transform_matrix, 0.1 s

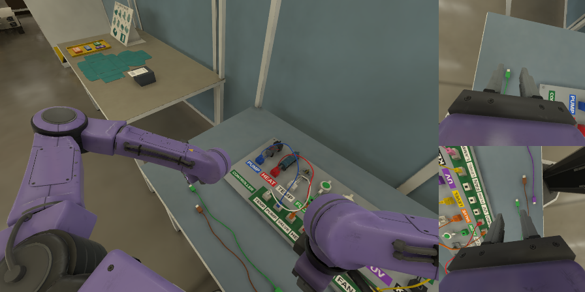R 271 -99 216, -5 -15 -99, -91 41 -1, 36. L 433 300 136, 25 56 -79, 91 -41 0, 36. Base. Camera 121 35 692, 61 30 -73, 45 -89 0
right matrix: -0.404 -0.913 -0.053 0.271 -0.901 0.408 -0.148 -0.099 0.157 -0.012 -0.988 0.216; gripper: 0.036
left matrix: 0.327 0.910 0.254 0.433 0.716 -0.415 0.561 0.300 0.616 -0.001 -0.788 0.136; gripper: 0.036
base: 0.000 0.000 0.000

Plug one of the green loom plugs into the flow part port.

right matrix: -0.390 -0.910 -0.137 0.259 -0.860 0.414 -0.299 -0.087 0.329 0.001 -0.944 0.160
left matrix: 0.274 0.910 0.311 0.431 0.596 -0.414 0.688 0.298 0.755 -0.003 -0.656 0.092
base: 0.000 0.000 0.001
